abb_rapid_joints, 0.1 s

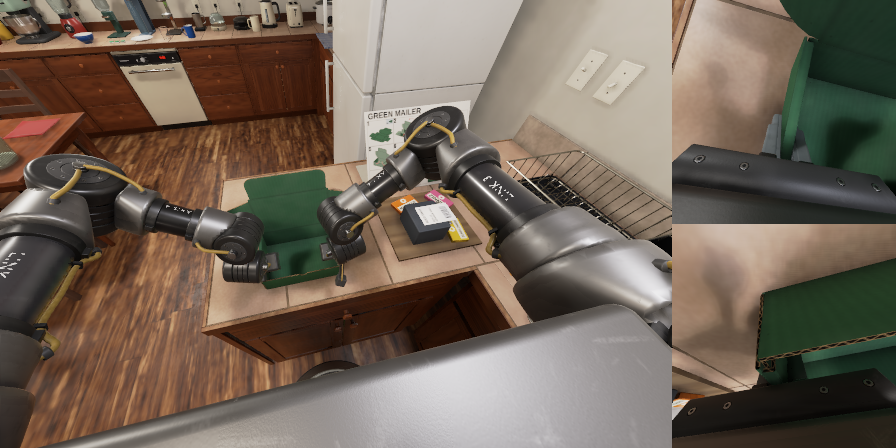R joints 87 6 -124 111 -66 -41 14, 486 -95 24, 46 0 -89, -1 100 0, 9. L joints 86 12 -123 115 -68 -46 15, 485 130 27, 49 1 -87, 2 -100 0, 9. Torso joints 870. Head -12 52. Camera 121 -16 645, 60 -13 -79, -21 -98 0
T_ROB_R: MoveAbsJ [87.5,6.4,-123.7,111.4,-65.5,-40.8,14.5], vmax, fine, tool0;
T_ROB_R: g_MoveTo 9.5;
T_ROB_L: MoveAbsJ [86.1,12.2,-122.6,115.3,-67.8,-45.7,14.7], vmax, fine, tool0;
T_ROB_L: g_MoveTo 8.8;
Set_torso [869.9];
Set_head [-11.9,52.1];

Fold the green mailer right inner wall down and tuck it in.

T_ROB_R: MoveAbsJ [87.2,5.3,-124.4,111.8,-67.1,-43.6,17.5], vmax, fine, tool0;
T_ROB_R: g_MoveTo 25.5;
T_ROB_L: MoveAbsJ [86.1,12.2,-122.8,115.5,-67.9,-46.7,15.1], vmax, fine, tool0;
T_ROB_L: g_MoveTo 25.8;
